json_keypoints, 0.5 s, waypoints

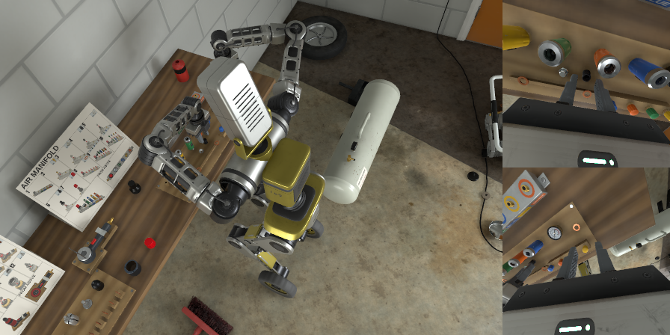R 370 -346 958, 0 0 -100, -33 -94 0, 33. L 371 -94 858, 0 0 -100, 0 -100 0, 32. Base. Camera -395 591 2234, 32 -40 -86, -88 -46 -12
{"right": {"points": [369.3, -345.9, 1078.4, 378.5, -320.7, 958.4, 360.7, -370.9, 958.3]}, "left": {"points": [371.2, -94.7, 978.1, 371.4, -120.4, 858.1, 371.3, -68.4, 858.2]}, "base": [0.0, 0.0, 0.000]}

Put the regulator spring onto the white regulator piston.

{"right": {"points": [369.3, -346.0, 1078.2, 378.5, -320.7, 958.3, 360.7, -370.9, 958.2]}, "left": {"points": [372.3, -94.8, 954.1, 372.5, -120.6, 834.0, 372.5, -68.6, 834.1]}, "base": [0.1, 0.0, 0.000]}
